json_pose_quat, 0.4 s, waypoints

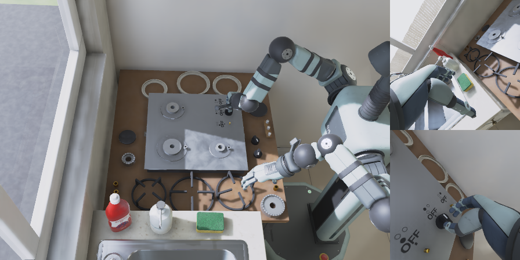R 459 -278 89, 2 -6 -100, -5 -100 6, 22, tips 13 22 104, 20 57 105, 5 57 104, -8 34 51. L 434 209 322, 0 0 -100, -100 0 0, 81, tips 13 10 103, 18 -89 104, 3 -89 105, -11 -90 102. Base. Camera 730 793 1429, -7 -58 -81, -100 3 6
{"right": {"position": [0.459, -0.278, 0.089], "rotation": [0.029, 0.999, -0.023, 0.008], "gripper": 0.022, "thumb": [0.013, 0.022, 0.104], "index": [0.020, 0.057, 0.105], "middle": [0.005, 0.057, 0.104], "ring": [-0.008, 0.034, 0.051]}, "left": {"position": [0.434, 0.209, 0.322], "rotation": [0.001, 0.707, -0.707, 0.000], "gripper": 0.081, "thumb": [0.013, 0.010, 0.103], "index": [0.018, -0.089, 0.104], "middle": [0.003, -0.089, 0.105], "ring": [-0.011, -0.090, 0.102]}, "base": [0.000, 0.000, 0.000]}

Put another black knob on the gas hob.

{"right": {"position": [0.459, -0.279, 0.095], "thumb": [0.013, 0.021, 0.104], "index": [0.020, 0.056, 0.105], "middle": [0.005, 0.057, 0.105], "ring": [-0.008, 0.034, 0.055]}, "left": {"position": [0.434, 0.210, 0.321], "rotation": [0.000, 0.707, -0.707, 0.000]}}
